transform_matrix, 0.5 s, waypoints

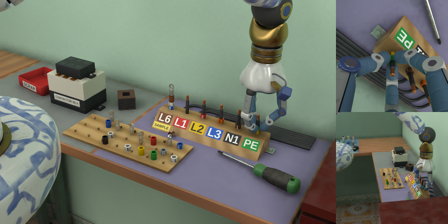R 599 -195 772, 0 0 -100, -39 92 0, 7, tips 0 -11 146, 11 6 145, -10 6 145. Base. Camera -151 -544 1243, 69 54 -48, 62 -78 1
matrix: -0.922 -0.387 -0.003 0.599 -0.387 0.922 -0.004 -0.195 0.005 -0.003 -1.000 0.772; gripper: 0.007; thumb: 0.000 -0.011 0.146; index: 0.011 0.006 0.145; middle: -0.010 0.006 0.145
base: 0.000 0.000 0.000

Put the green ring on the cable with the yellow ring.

matrix: -0.922 -0.387 -0.003 0.599 -0.387 0.922 -0.003 -0.195 0.004 -0.001 -1.000 0.769; gripper: 0.000; thumb: 0.000 -0.008 0.144; index: 0.006 0.003 0.143; middle: -0.006 0.003 0.143
base: 0.000 0.000 0.001
